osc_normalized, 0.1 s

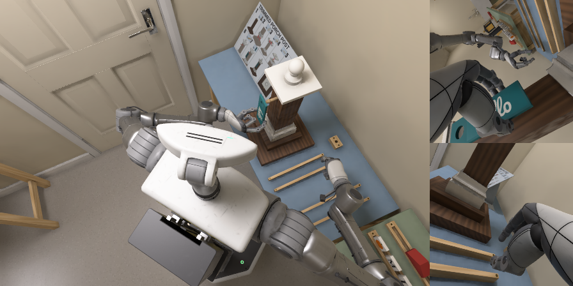R 464 -298 768, 31 21 -93, 76 54 37, 18, tips 15 27 134, 16 75 135, 7 47 80, -11 43 71. L 477 39 912, 78 -62 1, 62 78 -1, 53, tips 13 -16 134, 25 -84 135, 6 -85 135, -11 -46 60. Base. Camera -39 -141 1997, 27 25 -93, 51 -86 -8

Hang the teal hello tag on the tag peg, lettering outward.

[0.000, 0.000, 0.000, 0.000, 0.000, 0.000, 0.67, 0.000, 0.000, 0.000, 0.000, 0.000, 0.000, 0.000, 0.000, 0.000, 0.000, 0.000, 0.000, 0.012, -0.009, 0.001, 0.000, 0.000, 0.000, 0.26, 0.000, 0.000, 0.000, 0.000, 0.000, 0.000, 0.000, 0.000, 0.000, 0.000, 0.000, 0.000, 0.000, 0.000, 0.000]
